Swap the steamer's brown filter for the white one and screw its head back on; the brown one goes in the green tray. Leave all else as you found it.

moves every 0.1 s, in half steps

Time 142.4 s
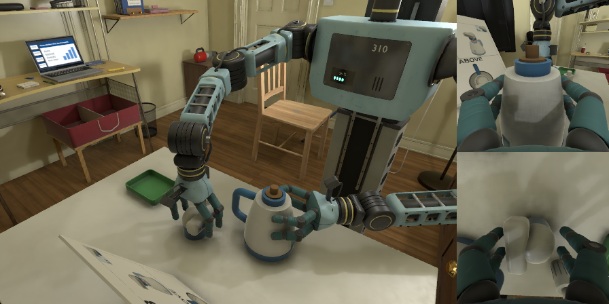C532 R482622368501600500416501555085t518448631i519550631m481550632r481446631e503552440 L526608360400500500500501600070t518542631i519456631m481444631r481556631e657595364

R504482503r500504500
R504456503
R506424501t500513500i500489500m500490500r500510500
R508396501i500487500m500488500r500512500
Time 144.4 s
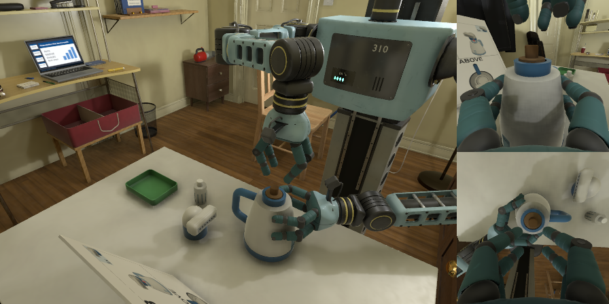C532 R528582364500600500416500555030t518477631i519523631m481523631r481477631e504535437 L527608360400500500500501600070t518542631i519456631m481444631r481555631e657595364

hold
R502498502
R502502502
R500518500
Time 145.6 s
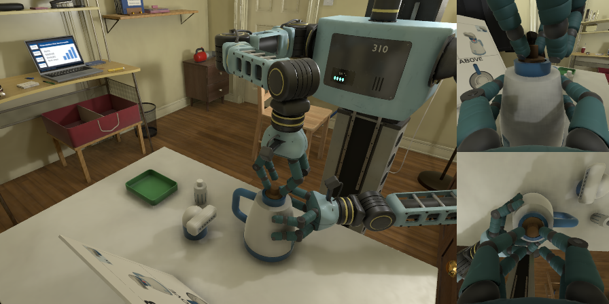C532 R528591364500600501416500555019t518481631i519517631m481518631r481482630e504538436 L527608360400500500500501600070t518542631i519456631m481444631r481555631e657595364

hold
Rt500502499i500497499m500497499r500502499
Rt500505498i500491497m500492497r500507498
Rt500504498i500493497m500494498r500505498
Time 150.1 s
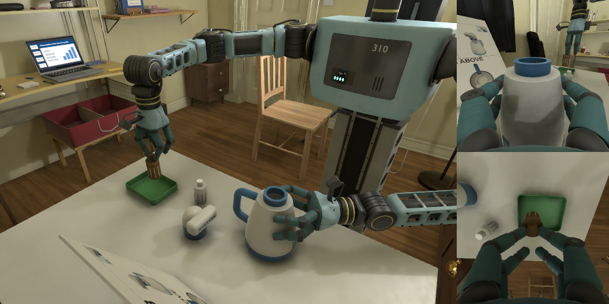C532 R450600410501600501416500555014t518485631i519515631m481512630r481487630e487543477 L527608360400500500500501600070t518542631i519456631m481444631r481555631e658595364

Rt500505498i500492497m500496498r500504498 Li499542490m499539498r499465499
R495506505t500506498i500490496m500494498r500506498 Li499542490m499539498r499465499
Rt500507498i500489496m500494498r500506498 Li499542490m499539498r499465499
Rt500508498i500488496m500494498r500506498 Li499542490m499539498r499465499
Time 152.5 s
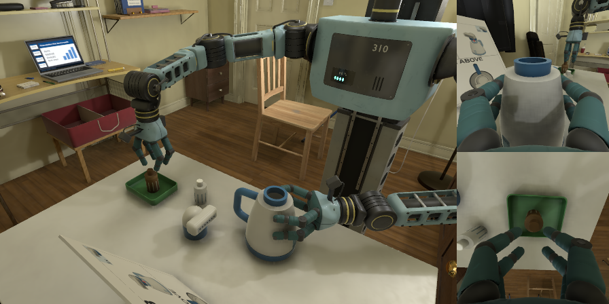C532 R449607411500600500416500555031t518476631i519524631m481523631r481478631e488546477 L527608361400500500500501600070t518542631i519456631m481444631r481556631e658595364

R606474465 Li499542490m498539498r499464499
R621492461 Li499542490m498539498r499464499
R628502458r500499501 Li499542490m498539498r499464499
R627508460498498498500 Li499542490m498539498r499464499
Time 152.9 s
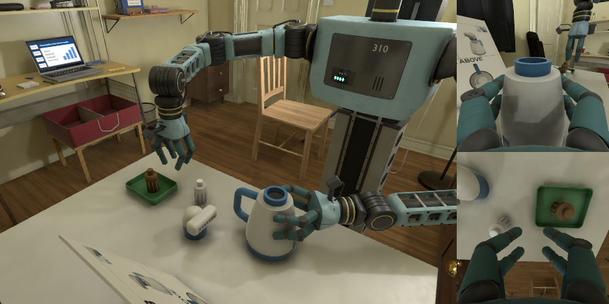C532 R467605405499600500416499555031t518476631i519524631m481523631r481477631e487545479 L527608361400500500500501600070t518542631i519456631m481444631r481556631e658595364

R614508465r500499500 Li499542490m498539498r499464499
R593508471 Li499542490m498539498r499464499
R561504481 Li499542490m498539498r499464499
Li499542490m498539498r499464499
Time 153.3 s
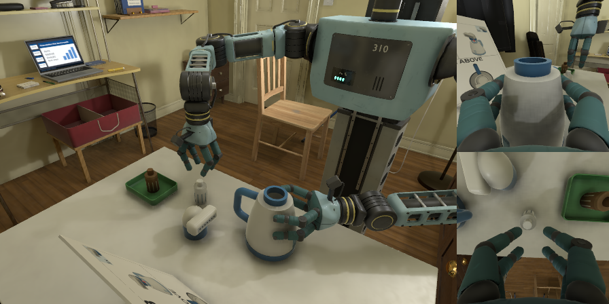C532 R483606401499600500416500554031t518476631i519524631m481523631r481476631e488547477 L527608361400500500500501600070t518542631i519456631m481444631r481556631e658595364

Li499542490m498539498r499464499
Li499542490m498539498r499464499
Li498542490m498539498r499464499
Li498542490m498539498r499464499
Li498542490m498539498r499464499
Li498542490m498539498r499464499
R500502500 Li498542490m498539498r499464499
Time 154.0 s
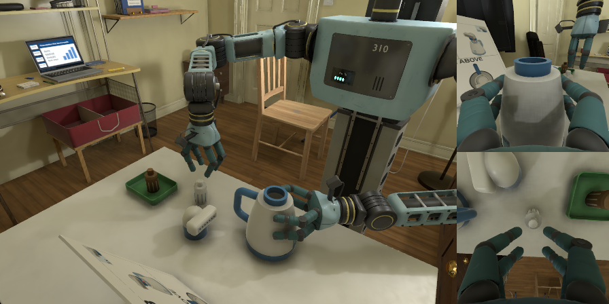C532 R485606400500600500416500554031t518476631i519524631m481523631r481476631e488547477 L527608361400500500500501600070t518542631i519457631m481444631r481556631e658595364

Li498542490m498539498r499464499
Li498542490m498539498r499464499
Li498542490m498539498r499464499
Li498542491m498539499r499464499
Li498542491m498539499r499464499
Li498542490m498539498r499464499
R500510502 Li498542490m498539498r499464499
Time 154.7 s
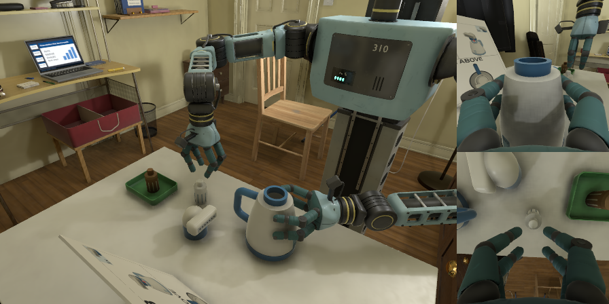C532 R485606400500600500416500554031t518476631i519524631m481523631r481476631e488547477 L527608361400500500500501600069t518542631i519457631m481444631r481556631e658595364

R498528502500502502500 Li498542491m498539499r499464500
R498542502t500502499i500496499m500497499r500502499 Li498542491m498539499r499464500
R498546500t500507498i500489497m500490497r500510497 Li498542491m498539499r499464500
R500538500t500503499i500496499m500497499r500503499 Li498542490m498539498r499464499
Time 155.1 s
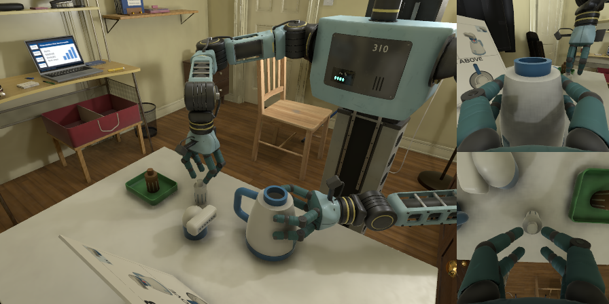C532 R484612400499600500416500555022t518480630i519518630m481519630r481481630e488549476 L527608361400500500500501600069t518542631i519457631m481444631r481556631e658595364

R500524500500500500500t500507498i500490497m500490497r500510498 Li498541491m498539499r499464500
Rt500500501i500499501m500500501r500500501 Li498541491m498539499r499464500
R500502502t500505499i500491497m500492498r500508498 Li498541491m498539499r499464500
Rt500497502i500504502m500500502r500500502 Li498542491m498539499r499464500
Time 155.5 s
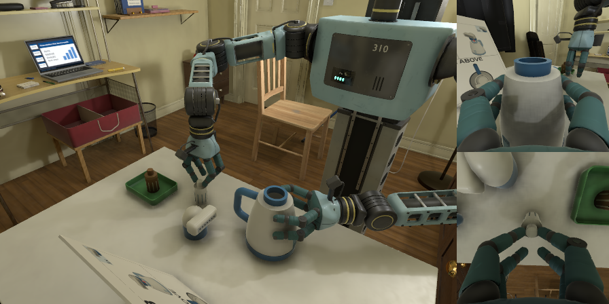C532 R484614400500600500416500555015t518483630i519514629m481514629r481486629e488550476 L527608361400500500500501600069t518542631i519457631m481444631r481556631e658595364

Rt500497501m500499502r500501502 Li498542491m498539499r499464499
Rt500501500i500499500m500501501r500499501 Li498541491m498539499r498464500
Rt500509497i500488496m500491496r500509496 Li498541491m498539499r498464500
Rt500515494i500479491m500482491r500518491 Li498541491m498539499r498464500
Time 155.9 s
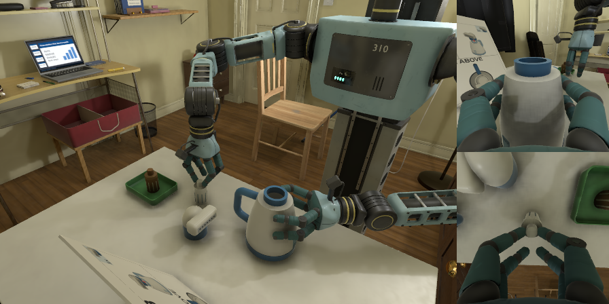C532 R484614400499600500416500555013t518484630i519513630m481510629r481489629e488550476 L527608361400500500500501600069t518542631i519457631m481444631r481556631e658595364

Rt500499501i500501501m500501501r500499501 Li498541491m498539499r498464500
Rt500503499i500494498m500498500r500502500 Li498541491m498539499r498464500
Rt500509497i500486494m500492497r500508497 Li498541491m498539499r498464500
Rt500513495i500480491m500485493r500515493 Li498541491m498539499r498464499
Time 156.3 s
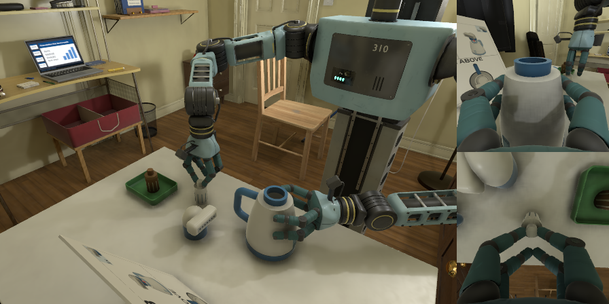C532 R484614400499600500416500555012t518484630i519513630m481506628r481494628e488550476 L527608361400500500500501600069t518542631i519457631m481444631r481556631e658595364

Ri500481491m500487493 Li498541491m498539499r498464499
Rt500513495i500480491m500487493r500514493 Li498541491m498539499r498464500
Ri500481491 Li498541491m498539499r498464500
Rr500513494 Li498541491m498539499r498464500
Rm500487494 Li498541491m498539499r498464500
Li498541491m498539499r498464500
Rt500512496i500482492m500488494r500511494 Li498541491m498539499r498464500
R500496500t500511496i500484493m500489495r500510495 Li498541491m498539499r498464499
R500478500m500490495 Li498541491m498539499r498464499
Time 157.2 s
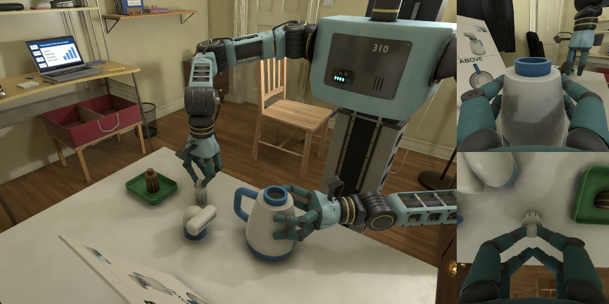C532 R484614400500600500416500555011t518485630i519512630m481506628r481494628e488550476 L527608361400500500500501600069t518542631i519457631m481444631r481556631e658595364

R500456500t500510496i500485493m500491495r500509495e496476501 Li498541491m498539499r498464500
R502430500t500509497i500485494m500491496r500508496 Li498541491m498539499r498464500
R502410500i500486494m500492496 Li498541491m498539499r498464500
R507400497 Li498541491m498539499r498464500
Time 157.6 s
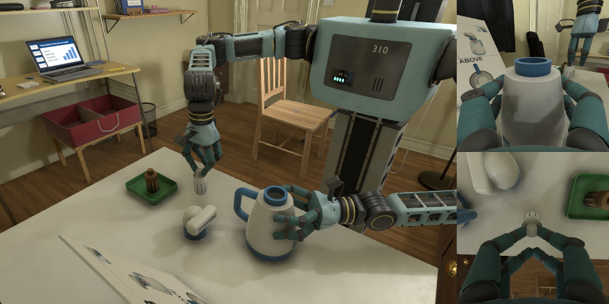C532 R484603400499600499416500555012t518484630i519513630m481506628r481494628e488546476 L527608361400500500500501600069t518542631i519457631m481444631r481556631e658595364

R509400493r500508496 Li498541491m498539499r498464500
R513416492m500493496 Li498541491m498539499r498464500
R511432492t500508497i500487494r500507496 Li498541491m498539499r498464500
R509458493 Li498541491m498539499r498464500
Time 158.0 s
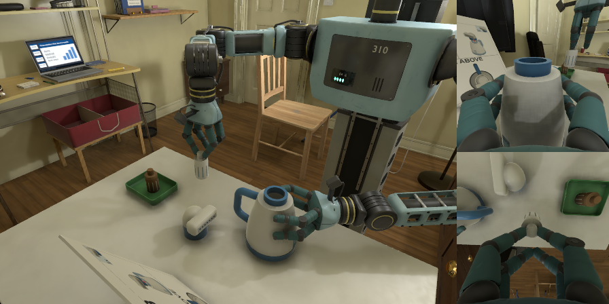C532 R486590399499600500416500555012t518484630i519513630m481506628r481494628e487541475 L527608361400500500500501600069t518542631i519457631m481444631r481556631e658595364

R505478497 Li498541491m498539499r498464499
Rt500509497i500486494m500492496r500508496 Li498541491m498539499r498464499
Rt500510497i500485493m500491496r500509496 Li498541491m498539499r498464500
Li498541491m498539499r498464500
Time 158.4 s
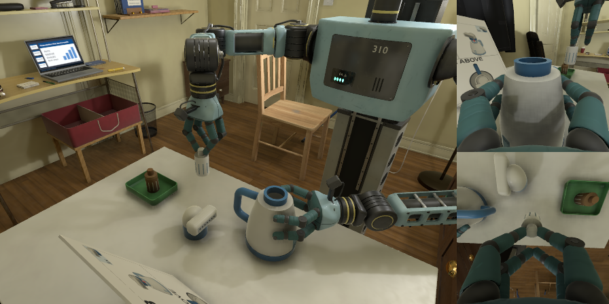C532 R486588398499600500416500555012t518484630i519513630m481506628r481494628e487540475 L527608361400500500500501600069t518542631i519457631m481444631r481556631e658595364

Li498541491m498539499r498464500
R511490494 Li498541491m498539499r498464500
R530474478t500508497i500487494m500493497r500507497 Li498541491m498539499r498464499
R551454459i500488495m500494497r500506497 Li498541490m498539498r498464499
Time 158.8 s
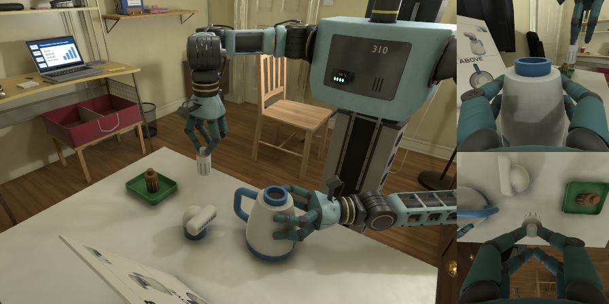C532 R489586396499600500416500555012t518484630i519513630m481506628r481494628e487539473 L527608361400500500500501600069t518542631i519457631m481444631r481556631e658595364

R569438444t500507498m500495498r500505498 Li498542490m498539498r498464499
R583432433i500489496 Li498541491m498539499r498464500
R590434426t500506498m500496498r500504498 Li498541491m498539499r498464500
R597446421i500490496 Li498541491m498539499r498464500
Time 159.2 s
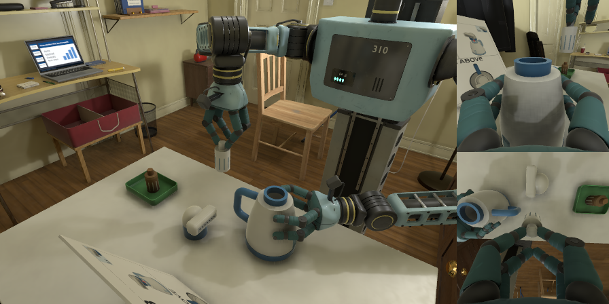C532 R502576386499600500416499555012t518484631i519513630m481506628r481494628e490535462 L527608361400500500500501600069t518542631i519457631m481444631r481556631e658595364

R601466418t500506498i500491497m500497499r500503499 Li498541491m498539499r498464500
R603486416 Li498541491m498539499r498464500
R603502416t500505498 Li498541491m498539499r498464500
R596510423i500492497m500498499r500502499 Li498541491m498539499r498464500
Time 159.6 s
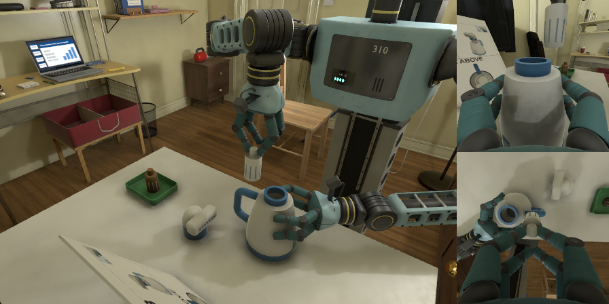C532 R519573372499600501416499555013t518484631i519513631m481506629r481493629e497532446 L527608361400500500500501600069t518542631i519457631m481444631r481556631e658595364

R583512433 Li498541491m498539499r498464500
R562508453t500504499 Li498541491m498539499r498464500
R534504473t500505499m500497499r500503499 Li498541491m498539499r498464500
Rt500506498i500490496m500496498r500504498 Li498541491m498539499r498464500
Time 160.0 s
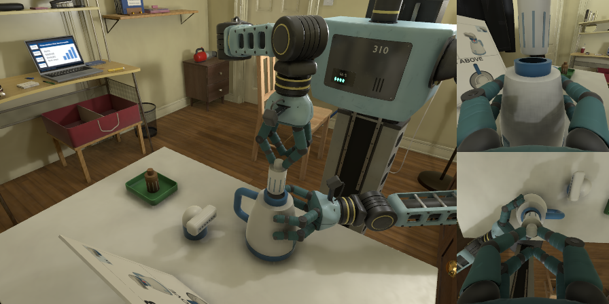C532 R528575365499600500416499555013t518484631i519513631m481506629r481493629e505532436 L527608361400500500500501600070t518542631i519457631m481444631r481556631e658595364

Rt500507498m500495498r500505498 Li498541491m498538499r498464500
R500500502m500496499r500504499 Li498541491m498539499r498464500
Rt500506498m500497499r500503499 Li498541491m498539499r498464500
Rt500505498i500491497m500498499 Li498541491m498539499r498464500
Rt500504499i500493498m500499500r500501500 Li498541491m498539499r498464500
